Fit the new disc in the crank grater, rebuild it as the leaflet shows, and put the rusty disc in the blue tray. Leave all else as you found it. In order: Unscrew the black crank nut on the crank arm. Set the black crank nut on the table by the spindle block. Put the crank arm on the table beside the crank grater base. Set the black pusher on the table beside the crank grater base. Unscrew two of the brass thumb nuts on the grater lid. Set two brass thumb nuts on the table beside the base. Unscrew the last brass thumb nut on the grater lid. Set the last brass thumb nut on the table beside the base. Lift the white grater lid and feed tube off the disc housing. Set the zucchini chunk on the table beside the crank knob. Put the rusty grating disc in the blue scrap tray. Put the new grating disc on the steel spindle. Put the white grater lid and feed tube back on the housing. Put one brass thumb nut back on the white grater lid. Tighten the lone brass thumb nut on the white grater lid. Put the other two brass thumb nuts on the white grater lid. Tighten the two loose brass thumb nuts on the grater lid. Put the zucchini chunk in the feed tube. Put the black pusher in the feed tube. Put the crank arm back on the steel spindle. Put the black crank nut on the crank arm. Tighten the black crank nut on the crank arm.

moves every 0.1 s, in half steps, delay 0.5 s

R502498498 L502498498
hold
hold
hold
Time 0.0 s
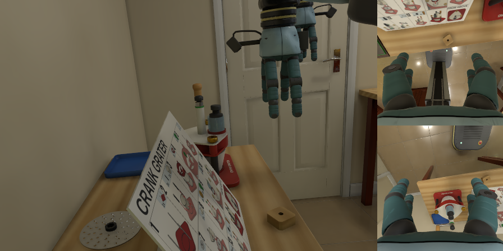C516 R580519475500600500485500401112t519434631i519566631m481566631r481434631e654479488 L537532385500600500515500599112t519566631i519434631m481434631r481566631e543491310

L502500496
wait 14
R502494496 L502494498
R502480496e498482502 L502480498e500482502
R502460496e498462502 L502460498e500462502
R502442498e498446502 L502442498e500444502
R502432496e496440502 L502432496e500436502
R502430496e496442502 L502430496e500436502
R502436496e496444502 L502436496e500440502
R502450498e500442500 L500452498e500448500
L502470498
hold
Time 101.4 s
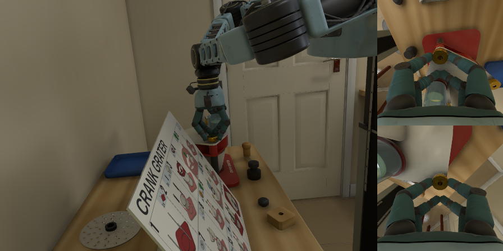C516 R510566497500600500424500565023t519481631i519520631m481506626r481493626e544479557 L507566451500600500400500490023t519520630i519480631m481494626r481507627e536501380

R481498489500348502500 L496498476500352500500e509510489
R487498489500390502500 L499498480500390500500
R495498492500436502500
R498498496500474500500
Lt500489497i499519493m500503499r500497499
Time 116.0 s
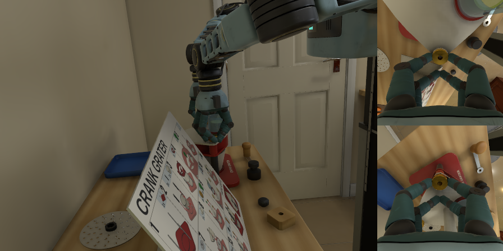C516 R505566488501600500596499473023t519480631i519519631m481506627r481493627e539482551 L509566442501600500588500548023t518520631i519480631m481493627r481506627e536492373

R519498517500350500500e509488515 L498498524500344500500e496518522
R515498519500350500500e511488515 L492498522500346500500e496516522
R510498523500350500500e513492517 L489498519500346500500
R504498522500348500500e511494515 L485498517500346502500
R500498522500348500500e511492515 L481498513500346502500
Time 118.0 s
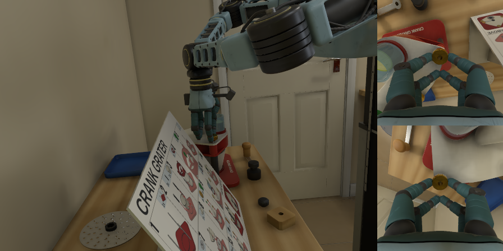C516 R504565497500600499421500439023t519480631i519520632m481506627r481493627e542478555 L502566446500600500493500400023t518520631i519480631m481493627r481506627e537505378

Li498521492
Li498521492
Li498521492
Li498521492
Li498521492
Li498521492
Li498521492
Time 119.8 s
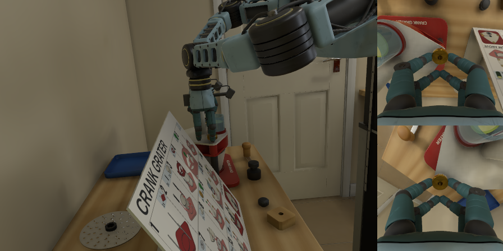C516 R503565497500600499427500431023t519480631i519520632m481506627r481493627e542478555 L502565446500600500504500400023t518520631i519480631m481493627r481506627e537505378

Li498521492
Li498521492
R502496498 L502496498i498521492
R500482500500506500500 L502484498500506502500i498521492
R498468506500518500500 L504472496500516502500i498521492
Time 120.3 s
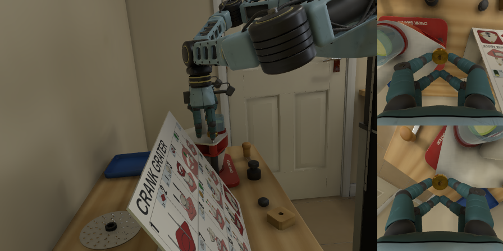C516 R504563497500600499427500431023t519480631i519520632m481506627r481493627e543478556 L502564446500600500504500400023t518520631i519480631m481493627r481506627e537504378

R484470525500542500500 L517466493500544500500i498521492
R469488544500568500500 L533470488500570500500i498521492
R458518557502588500500 L547482483500592500500i498521492
R454544561502600500500e498520500 L553494482500604500500i498521492
R456564559502606500500e492528493 L556504480500608500500i498521492
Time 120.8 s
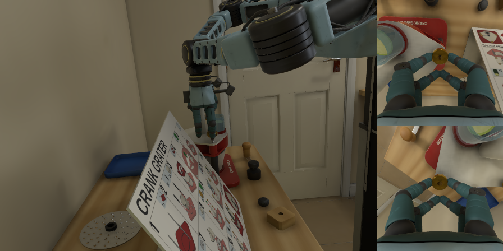C516 R503561497500600499425500433023t519480631i519519631m481506627r481493627e543477556 L502562446500600500501500400023t518520631i519480631m481493627r481506627e537504377

R462576553502608500500e491530489 L556512480500608500500i497521492
R469586546502610500500e487538483 L558518480500608498500i497521492
R473592538502610502500 L556522480500608498500i497521492
R480598531502608502500 L554524480500610498500i497521492
R484600523500608502500 L553526482500610500500i497521492
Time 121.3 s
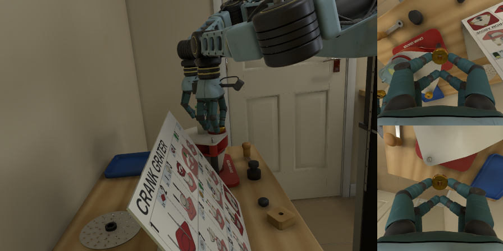C516 R496565507501600500401501483023t519480631i519519631m481506627r481493627e544479558 L510559443499600500446500416023t518520631i519480631m481493627r481506627e538501372

R491602515500602502500 L551530482500610500500i497521492
R495598510500592502500 L551532482500610500500i497521492
R500584504502564502500 L547536483500608500500i497521492
R500566500 L545536483500608500500i497521492e507496488
R502544498500514502500 L543540485500608500500i497521492e505494490
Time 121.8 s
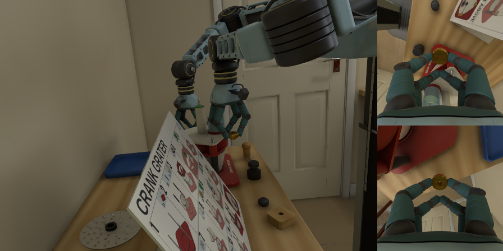C516 R490583515501600500416501554023t519480631i519519631m481506627r481493627e542487554 L521563440500600501403500474023t518520631i519480631m481493627r481506627e541501366

R502528498 L543542485500610500500i497521492
R502514498 L541544487500610500500i497521492
L537546487500610500500i497521492
L533548488500608500500i497521492
L531550488500608500500i497521492
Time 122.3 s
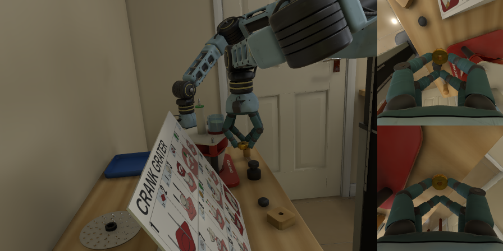C516 R489599516501600500446500584023t519480631i519519631m481506627r481493627e540497548 L529570436500600501411500546023t518520631i519480631m481493627r481506627e543501362

L527552490500608500500i497521492
L525554492500610500500i497521491
L519556493500610500500i497521491e489498517
L516556495500608500500i497521492
L510556497500600500500i497521492
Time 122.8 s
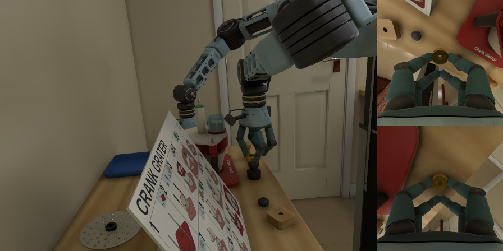C516 R489601516501600500446500584023t519480631i519519631m481506627r481493627e540498548 L536580434501600500466500594023t518520631i519480631m481493627r481506627e543501362

L508556497500588500500i497521492
L504554496500562500500i497521492
Ri501479491 L504548498i497521491
L502538500i497521491
L502526500i497521491
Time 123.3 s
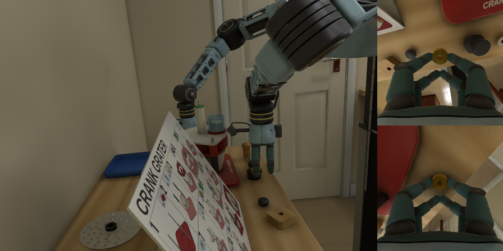C516 R489601516501600500446500584023t519480631i519519631m481506627r481493627e540498548 L540591433501600500538500592023t518520631i519480631m481493627r481506627e542502365

L502516500i497521492
L502506498i497521492
Li497521492
Li496521492
Li496521492
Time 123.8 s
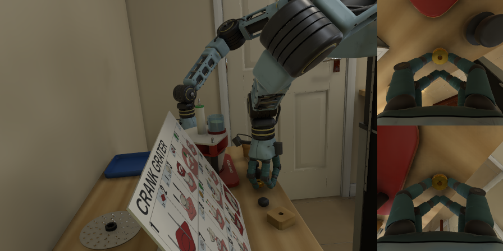C516 R489601516501600500446500584023t519480631i519519631m481506627r481493627e540498548 L540600433501600499562500579023t518520631i519480631m481493627r481506627e541505368

Li496521491
R502500498t500507498i501489497m500497499r500503499 Lt500494499i498511497m500503499r500497499
Rt500501500i500501500m500501500r500501500 Lt500501500i500500501m500501500r500501500
Rt500498500i500502500m500502500r500498500 L502500500t500502500i500498500m500498500r500502500
Rt500496500i500504500m500504500r500496500 Lt500504500i500496500m500496500r500504500
Rt500490500i500509500m500515502r500485502 Lt500509500i500491499m500485502r500515502
R502498500t500491500m500517503r500483503 Li500491500m500483503r500517503
Rt500496500i500505500m500516503r500485503 Lt500504500i500496500m500485503r500515503
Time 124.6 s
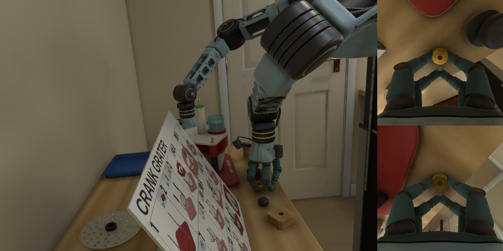C516 R489601516501600500446500584024t519480631i519520631m481506627r481493627e540498548 L540601433501600499562500579024t518520631i519480631m481493627r481506627e541505368

Ri500501500m500510502r500490502 Lm500490502r500510502
Rt500501500m500506501 Lr500506501
hold
Lm500498500
hold
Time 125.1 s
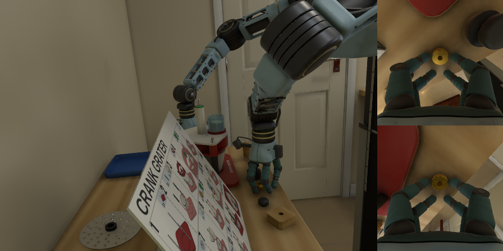C516 R489601516501600500446500584043t519470631i519529631m481520629r481479629e540498548 L540601433501600499562500579042t518530631i519471631m481479629r481521629e541505368

hold
R502480498 L502486498r500501500
R502460498500504500500 L502474498
R498448498500516500500 L502458498
R494446494500534500500 L502450500
R485450487502560500500 L502452500
R475452480502582500500e485478483 L500462500
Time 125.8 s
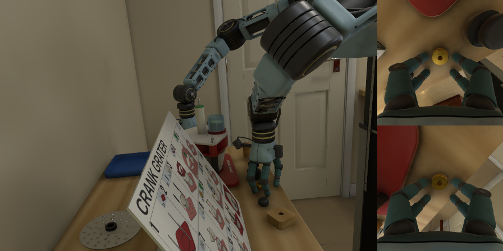C516 R489601516501600500446500584042t519470631i519529631m481528631r481472631e540498548 L540601433501600499562500579042t518529631i519471631m481471631r481528631e541505368

R470456474502596500500e482482475 L502478498
R466458472500602500500e480484471 L502488498
R466460470500604500500
R466460468500604500500
R468460466500604500500
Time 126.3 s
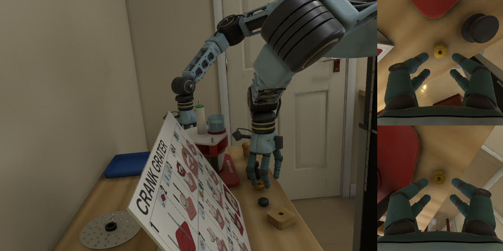C516 R487592515500600500464500593042t519470631i519529631m481528631r481472631e540493549 L540593433501600500562500579042t518529631i519471631m481471631r481529631e541501366

R468460466500604500500 L502500500
R470460464502604500500
R470460464502604500500
R473460462502604500500
R475460460500604502500
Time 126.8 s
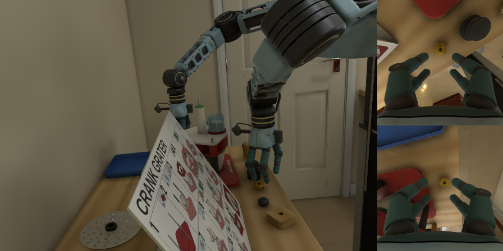C516 R480584509501600500532500595042t519471631i519529631m481528631r481472631e536490544 L540591433501600499562500579042t518529631i519471631m481471631r481529631e541500365

R477460458500606502500
R477460458500606502500
R479460458500606500500
R481460457500604500500e487482453
R485460457500604500500
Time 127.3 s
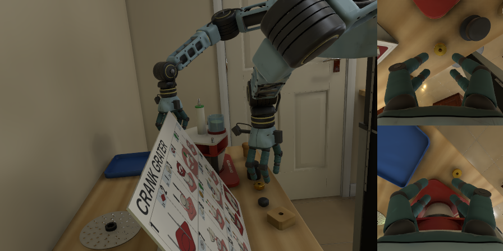C516 R474576502501600500586499551042t519471631i519529631m481528631r481472631e533488537 L540591433501600499562500579042t518529631i519471631m481471631r481529631e541500366

R487460455500604500500
R491460453500604500500
R493460453500604500500
R499460452500604500500
R501462452500606500500r500499500
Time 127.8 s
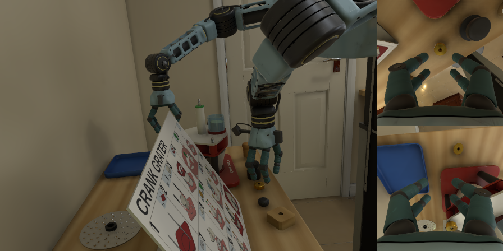C516 R470570495501600500599499488042t519471631i519529631m481528631r481472631e531486531 L540591433501600499562500579042t518529631i519471631m481471631r481529631e541500366

R505462450500606500500
R509464451500606500500
R515468451500604500500
R521472451500602500500
R525484456500596500500
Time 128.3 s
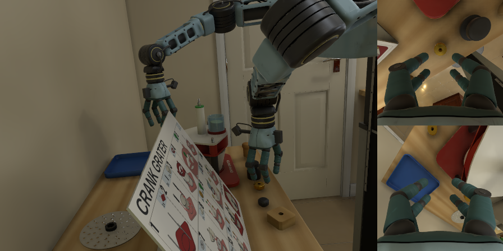C516 R467561485500600500562499422042t519471631i519529631m481528631r481472631e529481522 L540591433501600499562500579042t518529631i519471631m481471631r481529631e541500366

R525496464500586500500
R520512475500562500500
R513524487500536500500
R506522496
hold
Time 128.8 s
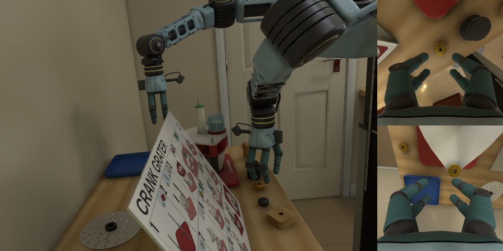C516 R469555475500600500496500400042t519471631i519529631m481528631r481471631e529477518 L540591433501600499562500579042t518529631i519471631m481471631r481529631e541500366

hold
hold
hold
R504514502
R504528502
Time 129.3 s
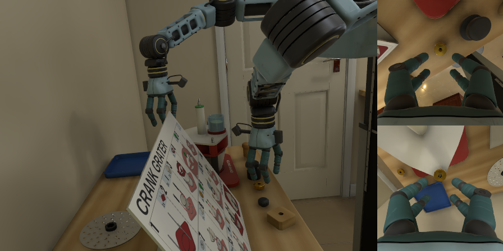C516 R472558471500600500463500407042t519471631i519529631m481528631r481471631e529477516 L540591433501600500562500579042t518529631i519471631m481471631r481529631e541500366

R504540502
R502542502
R502534500
R502526500
hold
R504506502
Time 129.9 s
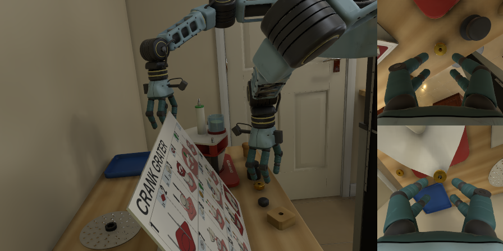C516 R472561471500600500463500407042t519471631i519529631m481528631r481471631e529479515 L540591433501600500562500579042t518529631i519471631m481471631r481529631e541500366

R504502502
hold
hold
hold
hold
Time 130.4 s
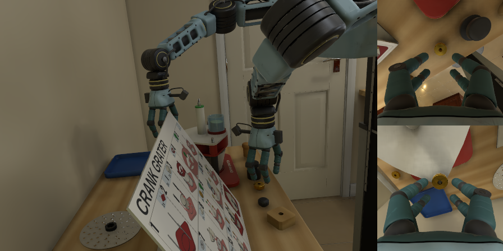C516 R472567471500600500463500407042t519471631i519529631m481528631r481471631e529483514 L540591433501600500562500579042t518529631i519471631m481471631r481529631e541500366

Rt500512500i500487500m500489501r500511501
Rr500512501
Rt500506500i500495499m500495500r500506500
Rt500503499i500493498m500494498r500506498
Rt500508496i500485494m500489495r500511495
Rt500512495i500479492m500483493r500517493
R502498496500476500500r500513494
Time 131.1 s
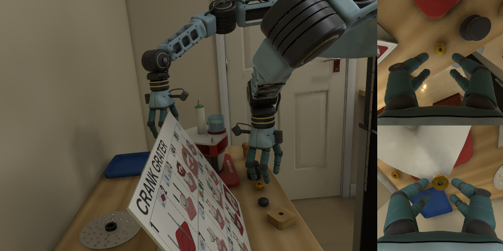C516 R472567471500600500463500407031t519477631i519524632m481524631r481476631e529483514 L540591433501600500562500579042t518529631i519471631m481471631r481529631e541500366

R501496490500430500500t500513496i500479492m500491496r500509496
R501496482500386500500m500495498r500505498
R504496478500356500500
R510496477500346500500
R514496479498342500500
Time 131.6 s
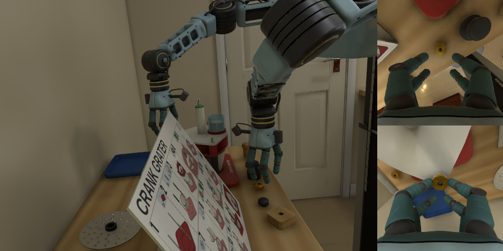C516 R472567471500600500463500407024t519480630i519520631m481508626r481492627e529483514 L540591433501600500562500579042t518529631i519471631m481471631r481529631e541500366

R519498481498342500500
R523498486500342500500
R527496490500342500500e500496506
R528496494500342500500
R528496500500342500500
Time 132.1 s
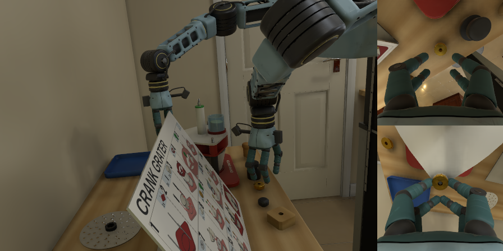C516 R472567467500600500541500409023t519480630i519520631m481506626r481494626e529485512 L540591433501600500562500579042t518529631i519471631m481471631r481529631e541500366

R528498506500342500500
R527498512500342500500
R525498516500342500500
R521496519500342500500
R516496523500340500500
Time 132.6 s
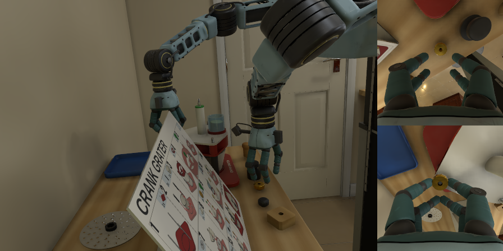C516 R476567464500600500600500492023t519480631i519520631m481506626r481494626e529485514 L540591432501600500562500579042t518529631i519471631m481471631r481529631e541500366

R510496525500342500500
R506498526500342500500
R500498526500342500500e501500514
R494498526500342500500
R490496523500340500500
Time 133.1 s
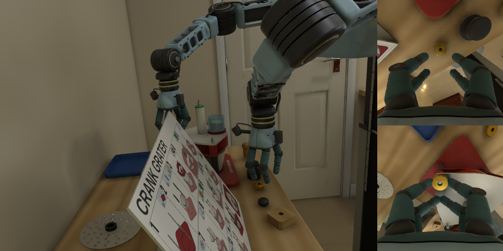C516 R480567467500600500554500584023t519480631i519520631m481506626r481494626e529484520 L540591432501600500562500579042t518529631i519471631m481471631r481529631e541500366

R484496521500342500500
R481496517500342500500
R479498511500342500500
R478498504500340502500
R478498500500340502500
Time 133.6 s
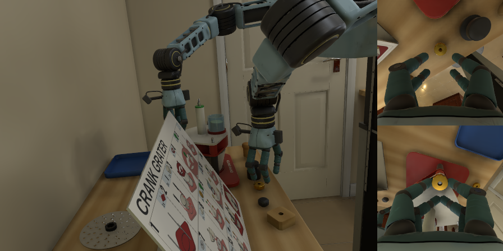C516 R480567471500600500452500587023t519480631i519520631m481506626r481494626e530485524 L540591433501600500562500579042t518529631i519471631m481471631r481529631e541500366

R482498497500366502500
R490498497500414500500
R496498500500458500500
hold
hold
